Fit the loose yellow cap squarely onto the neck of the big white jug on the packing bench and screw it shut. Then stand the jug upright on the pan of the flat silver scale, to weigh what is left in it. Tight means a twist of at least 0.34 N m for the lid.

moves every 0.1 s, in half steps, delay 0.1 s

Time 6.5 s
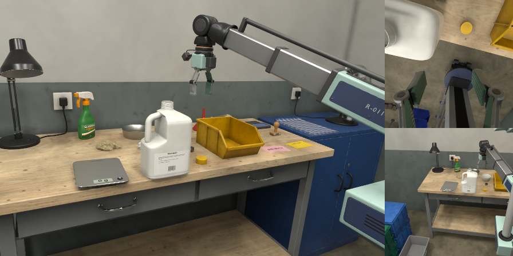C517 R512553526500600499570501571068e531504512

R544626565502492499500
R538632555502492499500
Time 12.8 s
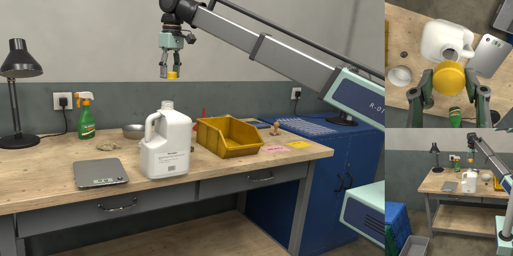C517 R481533514500600500433500426046e502486503

hold
R497520503
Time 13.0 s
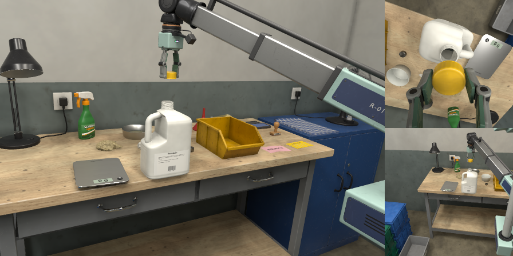C517 R481533513500600500433500425046e502486503

R495540504
R494566505
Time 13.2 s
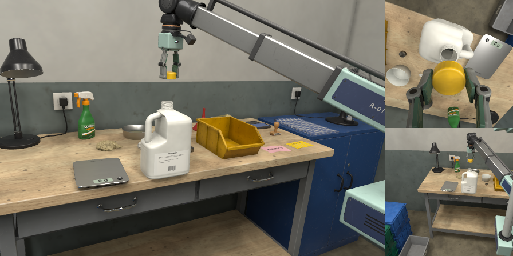C517 R481536514500600500433500425046e502488503

R495582504
R497582503
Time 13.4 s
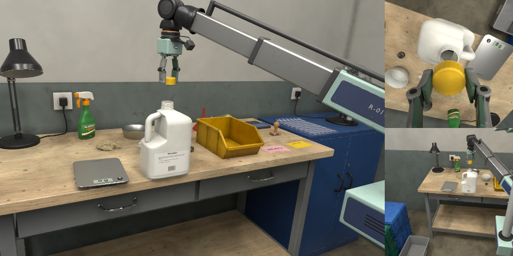C517 R480541514500600500433500425046e501493503

R498574501
R498558501
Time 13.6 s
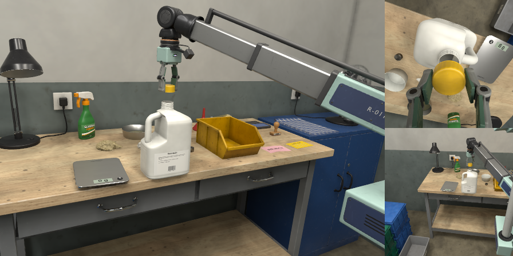C517 R480548514500600500433500425046e501498503

R500544500
R500530500
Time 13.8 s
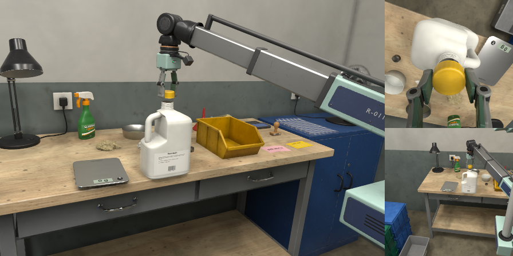C517 R480551514500600500433500425046e501501503

R500522500
R500518500
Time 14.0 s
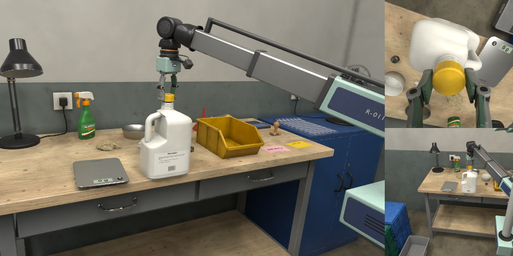C517 R480553514500600500433500425046e502503503

R500516500
hold
